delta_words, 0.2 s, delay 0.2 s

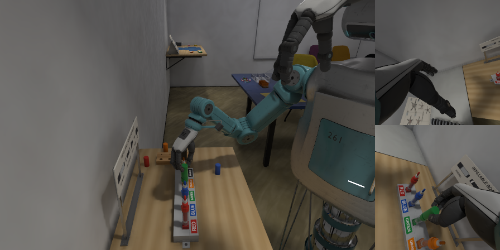R -15 496 703, 2 100 -3, -76 0 -65, 17, tips 15 29 124, 24 62 125, 7 61 125. L 189 82 382, 0 100 0, 85 0 53, 96, tips 15 12 123, 21 -106 124, 4 -106 125. Base. Camera 1465, 0 43 90, 100 1 0

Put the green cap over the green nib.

R down 4 close 14t501506498i499497499m500497499 B500500500
